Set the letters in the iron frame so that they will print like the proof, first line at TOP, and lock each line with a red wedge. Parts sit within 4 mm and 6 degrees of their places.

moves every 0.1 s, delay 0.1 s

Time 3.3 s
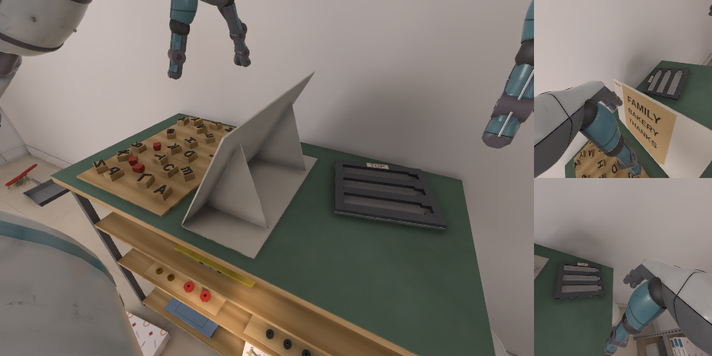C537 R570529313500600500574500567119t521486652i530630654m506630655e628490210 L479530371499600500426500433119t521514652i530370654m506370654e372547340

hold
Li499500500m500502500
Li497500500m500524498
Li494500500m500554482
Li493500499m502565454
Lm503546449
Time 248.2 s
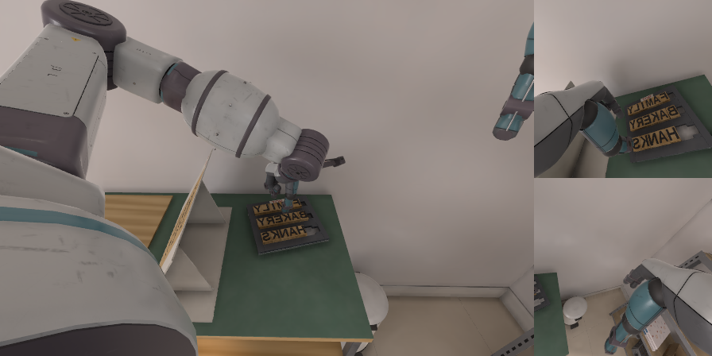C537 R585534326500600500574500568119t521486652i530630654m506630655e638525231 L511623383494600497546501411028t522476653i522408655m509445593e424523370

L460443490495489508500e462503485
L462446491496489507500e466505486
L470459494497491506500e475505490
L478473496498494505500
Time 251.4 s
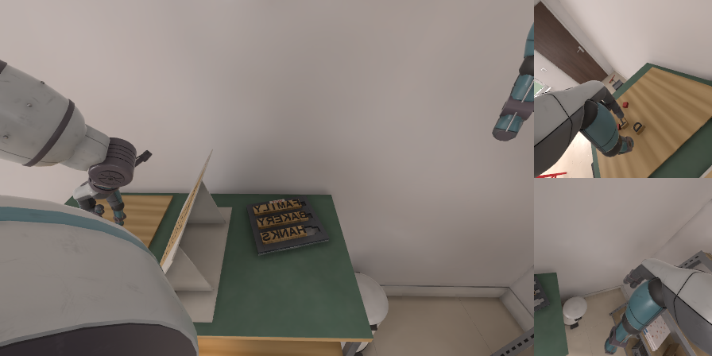C537 R585534326500600500574500568119t521486652i530630654m506630655e638526231 L388633368495600498598505480028t522476653i522408655m509445593e370491313

L447542486503489498500
L453539488502490499500
L462534490501492500500
L474526493500495501500
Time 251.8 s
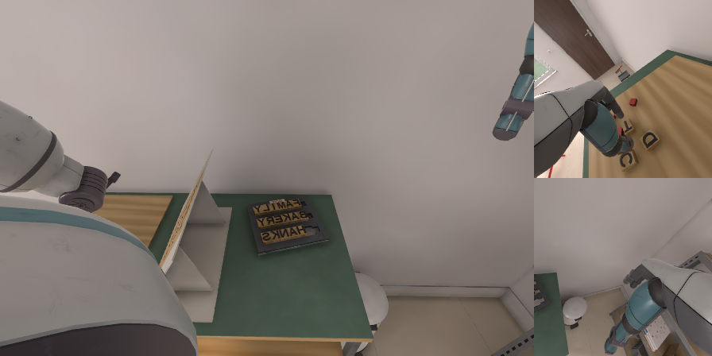C537 R585534326500600500574500568119t521486652i530630654m506630655e638525231 L368650362498600500600502494028t522476653i522408655m509445593e367496314

L486519496500497501500
L494512499
hold
hold
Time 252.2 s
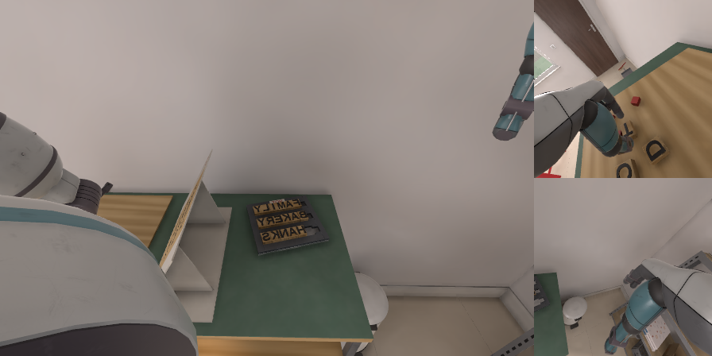C537 R585534326500600500574500568119t521486652i530630654m506630655e638525231 L362657361497600500600503498028t522476653i522408655m509445593e367501317

hold
hold
L497501498501499499500
L495504496502498499500
L496509497
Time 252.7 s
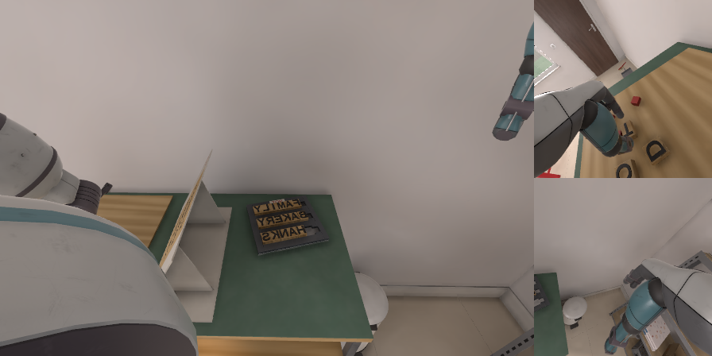C537 R585534326500600500574500568119t521486652i530630654m506630655e638525231 L361657360498600501600502499028t522476653i522408655m509445593e366502317

L499514499t499499500i500503500
L500515501t500496500i501506500
L500513500t500496500i501506500
Lt500496500i501506500
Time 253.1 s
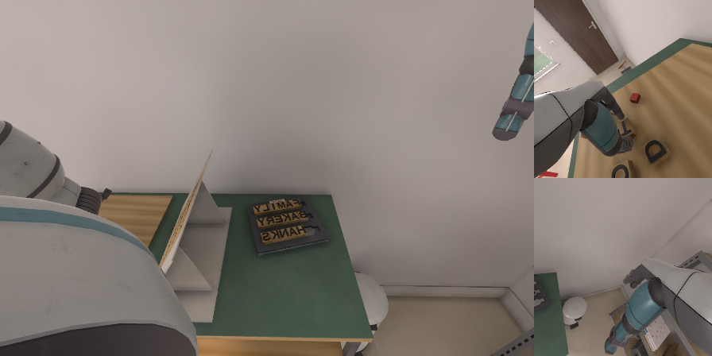C537 R585534326500600500574500568119t521486652i530630654m506630655e638525231 L361662360498600502600502500024t522473653i522412655m509445593e366505319

Lt500497500
L501500500t500492499i501510498m500500499
Lt501482496i502519495m500501496
Lt502478494i503522493
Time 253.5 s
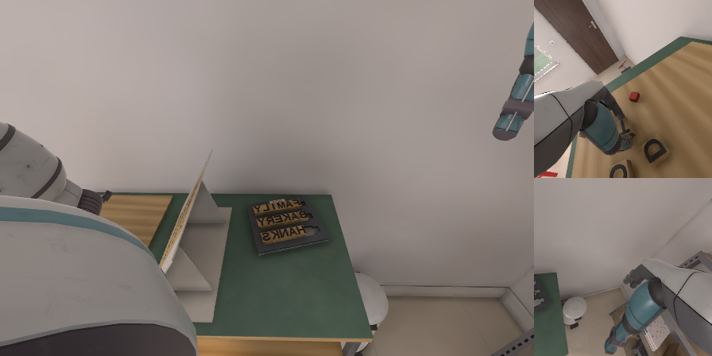C537 R585534326500600500574500568119t521486652i530630654m506630655e638525232 L361663360498600502600502500020t521472653i523416655m509445592e366506321

Lt502481496i503518495m500500496
Lm500500496
L500495500t501483497i502517496m500500496
L500487500500502500500t502484497i502516496m500500496
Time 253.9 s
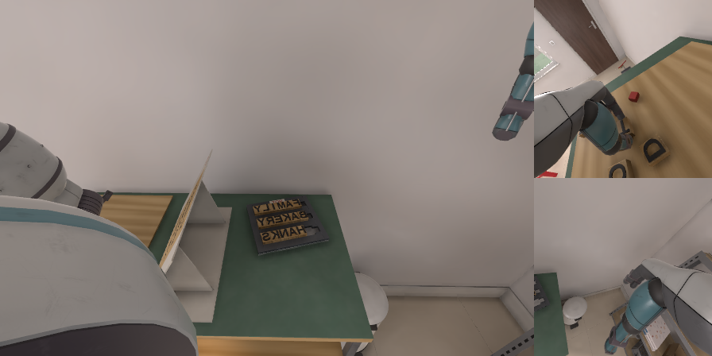C537 R585534326500600500574500568119t521486652i530630654m506630655e638525231 L361663360498600502600502500019t521471653i523417655m509446586e366506320

L505474503500507500500t502485497i502514497m500500496e498480483
L516463509500515500500t501487497i502513497m500500496
L529457518501523499500t501489498i501512498m500500496
L540459524501530499500t501490498i501511498m500499497
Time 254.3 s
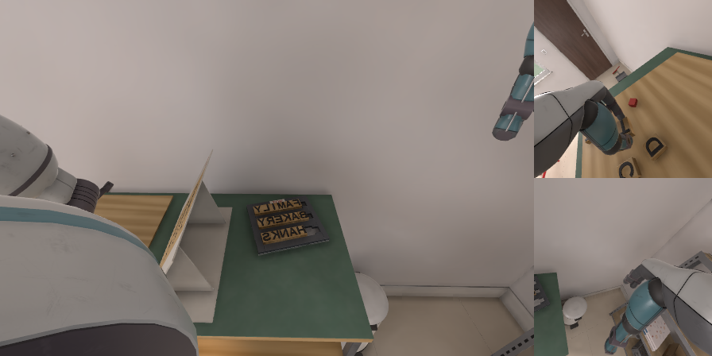C537 R585534326500600500574500568119t521486652i530630654m506630655e638525231 L365652363498600502599502486020t521471653i523416655m509446581e366499315

L546461529501534499500
L548464530502535499500t501492499i501509498m500499499
L548464531503535499500t501493499i501508498
L548464530503535499500t501494499i501507498
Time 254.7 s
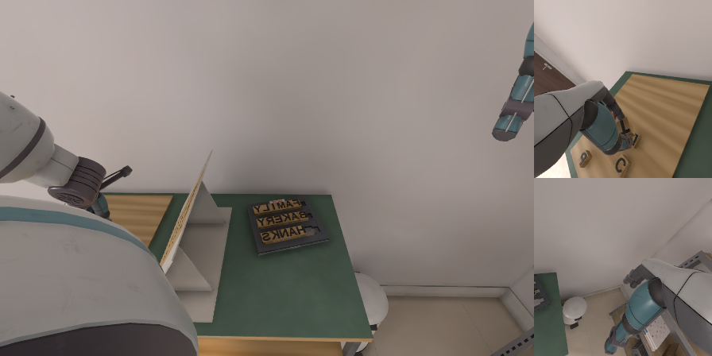C537 R585534326500600500574500567119t521486652i530630654m506630655e638526231 L383637374500600504582502444021t521472653i523416655m509445579e369488308

L548463530503536499500i501506499m500500501
L548463530504536499500t501492499i501507499
L548463530504535499500t501490498i502510498
L548464530504535499500i501510498
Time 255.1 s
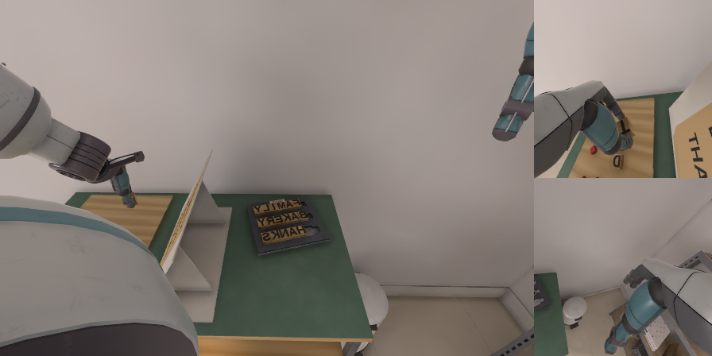C537 R585534326500600500574500567119t521486652i530630654m506630655e638525232 L403622386502600507546505411021t522471653i523416655m509445579e372480303

L548464531504535499500t501491498i501509498m500500499
L548463531504535499500t501492499e512486499
L548463531504535499500e515486504
L548463531504536500500
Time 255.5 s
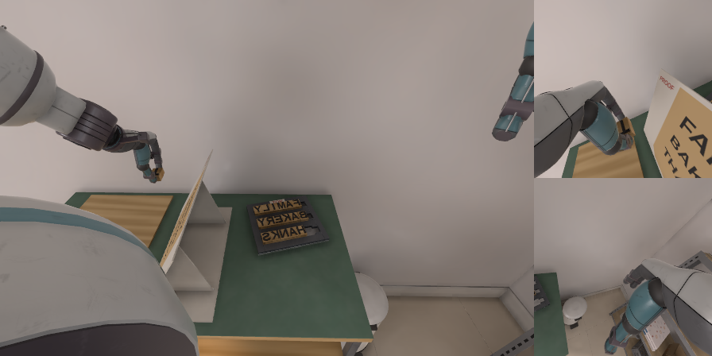C537 R585534326500600500574500568119t521486652i530630654m506630655e638525231 L422608399505599509499509400021t522472653i523416655m509445579e377473301

L549463531504535500500t500491498
L549463531504535501500
L551465529504535501500
L554469525503535501500
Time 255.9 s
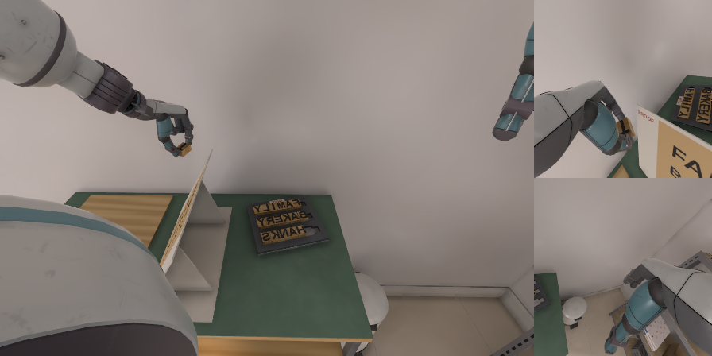C537 R585534326500600500574500567119t521486652i530630654m506630655e638525232 L442593411508599511453513413021t521472653i523416655m509445579e385468307

L557480514503535501500t501490498i501509498
L558497497503535502500i501510498
L555515482502535502500e497525529
L550529473502535502500e496531532
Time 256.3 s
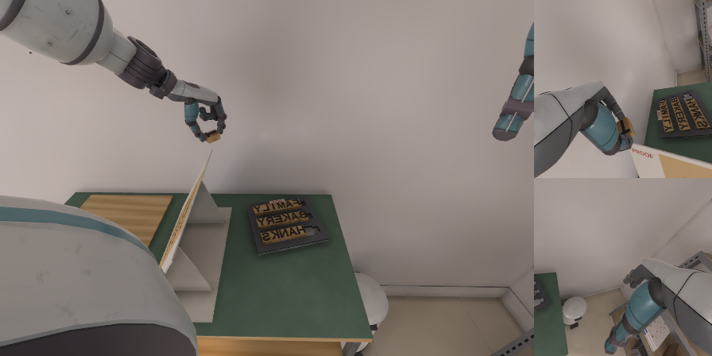C537 R585534326500600500574500568119t521486652i530630654m506630655e638525231 L464588414509599510417513446021t521471653i523416655m509445579e391469317

L547537473501535502500e500535538
L548542476501535503500e509537545
L547541482500533503500e515538547
L543539487499529503500e517539545
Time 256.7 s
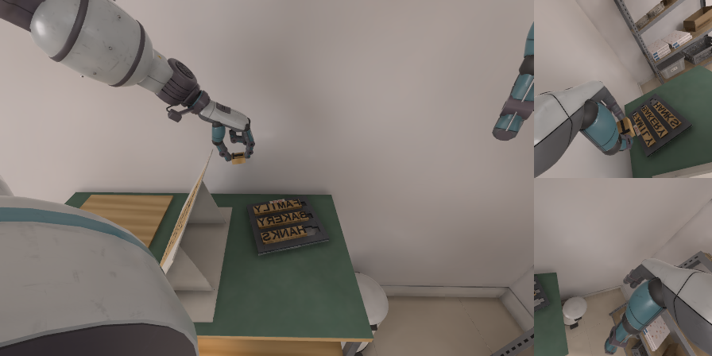C537 R585534326501600500574500568119t521486652i530630654m506630655e638525232 L484602404508599508401509492021t521471653i523416655m509445579e393481332

L539535490499526503500e519538541
L533529492499523502500e521533536
L528526492499520502500e522529531
L526523494500519501500e523525527
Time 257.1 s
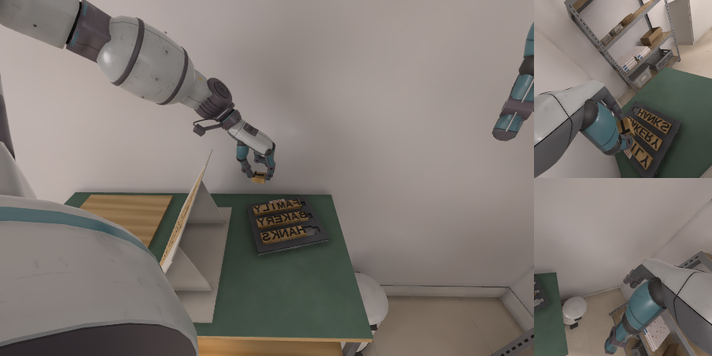C537 R585534326500600500574500567119t521486652i530630654m506630655e638525231 L498616400506600504404505527021t521471653i523416655m509445579e401495348

L526524494500518501500e525525526
L527523495499518501500
L527523495499517502500e529522523
L526522495499518502500e532521522
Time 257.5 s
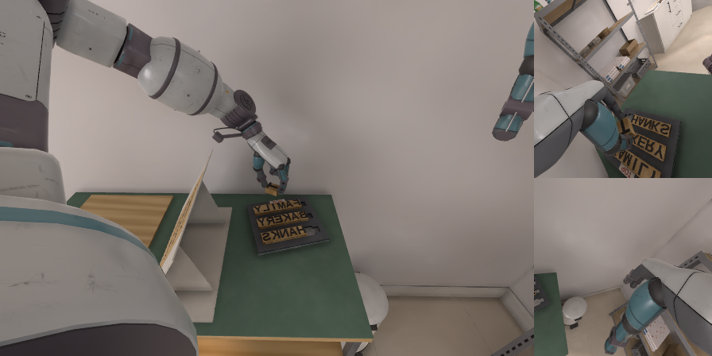C537 R585534326501600500574500567119t521486652i530630654m506630655e638525231 L509625397505600502414503550021t521471653i523416655m509445579e411505359

L525522495499518501500
L527523494500519501500
L528526493500519501500
L530526493499520501500
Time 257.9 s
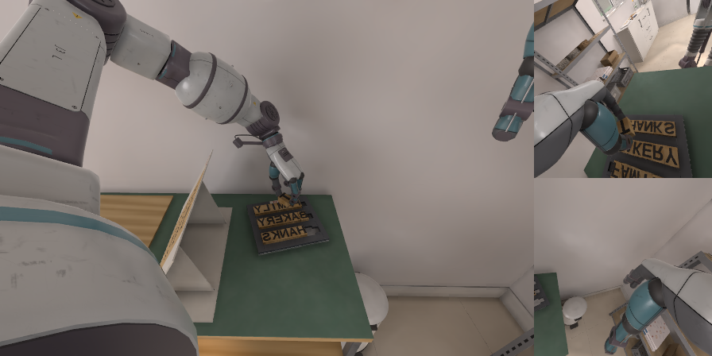C537 R585534326501600500574500568119t521486652i530630654m506630655e638526231 L520635395502600500430502571021t521471653i523416655m509445579e426512368

L533529493499522501500
L538533492499526500500
L538537491500526500500
L532537493500522500500
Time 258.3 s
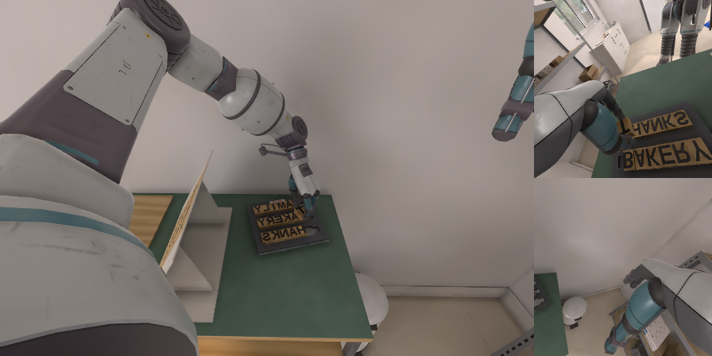C537 R585534326501600500574500568119t521486652i530630654m506630655e638526231 L533647392501600497457503590021t521471653i523416655m509445579e450519375

L522532495501516500500
L510524498501509500500
L502515499501504500500
hold
